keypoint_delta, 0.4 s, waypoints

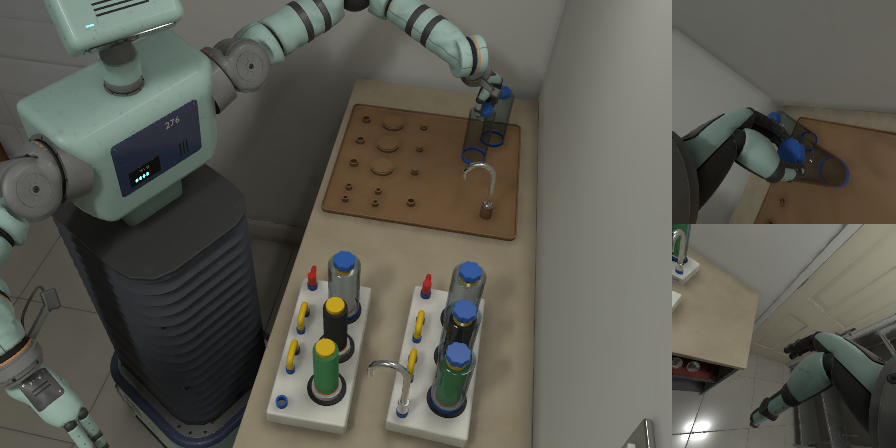R -324 779 357, 0 100 0, 74 0 -67, 81, tips 13 -10 103, 18 89 104, 3 90 105. L 333 911 1177, 0 100 0, -67 0 -74, 33, tips 13 -15 105, 18 -60 106, 3 -61 105. Base. Camera 1906, 0 74 67, 100 0 0

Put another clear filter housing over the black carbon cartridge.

R499500500500500499500500499 L460429452508501514492501486t502479495i500514496m501508498 B500500500
